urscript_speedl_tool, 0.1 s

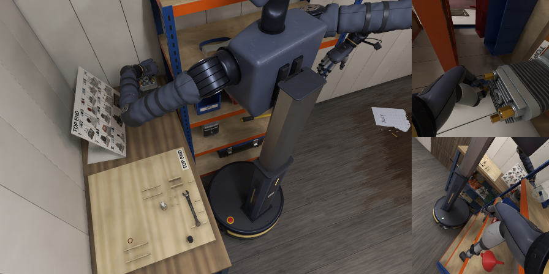R 577 893 954, 0 100 0, -88 0 -47, 96, tips 15 -12 123, 21 106 124, 4 106 125, -13 107 122, -28 104 102. L -331 945 1055, -27 64 72, -94 0 -35, 0, tips 19 -41 123, 16 -58 126, 7 -45 63, -10 -43 56, -24 -41 51. Base. Camera 1135, -3 83 55, 100 4 0

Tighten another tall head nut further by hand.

speedl(in_tool([0.000, 0.000, 0.000, 0.00, 0.00, 0.00]), a=5) # right
rq_move(0) # right
set_thumb([0.000, 0.000, 0.000]) # right
set_index([0.000, 0.000, 0.000]) # right
set_middle([0.000, 0.000, 0.000]) # right
set_ring([0.000, 0.000, 0.000]) # right
set_little([0.000, 0.000, 0.000]) # right
speedl(in_tool([-0.007, 0.004, -0.009, 0.00, 0.00, 0.00]), a=5) # left
rq_move(255) # left
set_thumb([0.000, 0.000, 0.000]) # left
set_index([0.000, 0.000, 0.000]) # left
set_middle([0.000, 0.000, 0.000]) # left
set_ring([0.000, 0.000, 0.000]) # left
set_little([0.000, 0.000, 0.000]) # left
set_base([0.000, 0.000, -0.01])
